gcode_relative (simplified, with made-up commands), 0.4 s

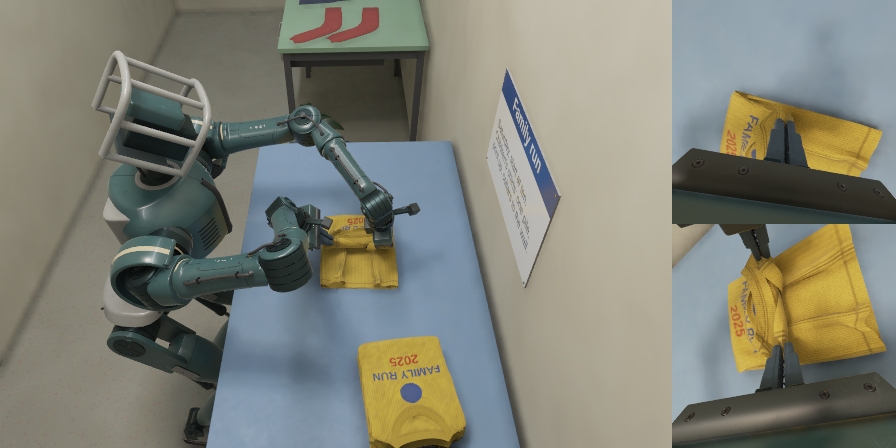R 402 53 843, 51 28 -81, -1 -94 -33, 4. L 561 56 844, 18 34 -92, -1 -94 -35, 2. Base. Camera 455 -904 1906, -2 69 -72, 100 0 -3

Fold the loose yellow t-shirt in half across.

T1 G91 G1 X-1.4 Y-18.2 Z-11.7 A2.2 B0.0 C0.0 S0.0
T2 G91 G1 X-0.4 Y-16.6 Z-11.9 A1.9 B-0.7 C0.0 S0.0
